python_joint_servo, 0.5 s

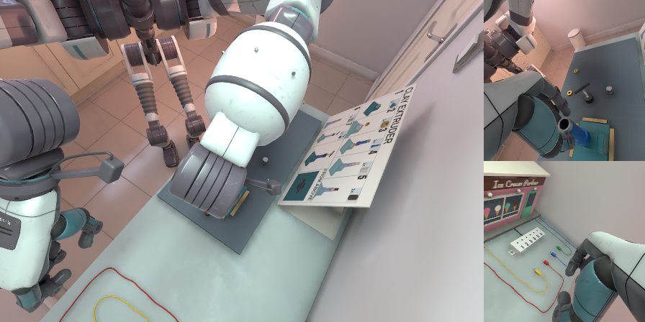R joints 159 38 -105 93 -102 96 -87, 834 -216 259, 0 0 -100, 73 -69 0, 18, tips 24 32 133, 26 85 135, 8 54 93. L joints 157 17 -122 75 142 -111 -150, 731 78 170, 1 0 -100, 95 -32 1, 29, tips 21 -34 153, 33 -86 154, 9 -80 154. Torso joints 275. Camera 959 1 689, -42 22 -88, 36 93 6
right.servo_j([2.768, 0.667, -1.841, 1.629, -1.781, 1.684, -1.525])
right.gripper.move(0.018)
right.move_thumb(0.024, 0.032, 0.133)
right.move_index(0.026, 0.085, 0.135)
right.move_middle(0.008, 0.054, 0.093)
left.servo_j([2.745, 0.293, -2.122, 1.316, 2.478, -1.942, -2.616])
left.gripper.move(0.029)
left.move_thumb(0.021, -0.034, 0.153)
left.move_index(0.033, -0.086, 0.154)
left.move_middle(0.009, -0.080, 0.154)
torso.move(0.275)

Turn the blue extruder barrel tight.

right.servo_j([2.769, 0.669, -1.841, 1.631, -1.781, 1.685, -1.525])
right.move_thumb(0.024, 0.031, 0.134)
right.move_index(0.025, 0.085, 0.135)
left.servo_j([2.602, 0.562, -1.857, 1.410, 2.549, -1.565, -1.579])
left.gripper.move(0.031)
left.move_thumb(0.021, -0.032, 0.153)
left.move_index(0.033, -0.083, 0.154)
left.move_middle(0.009, -0.083, 0.154)
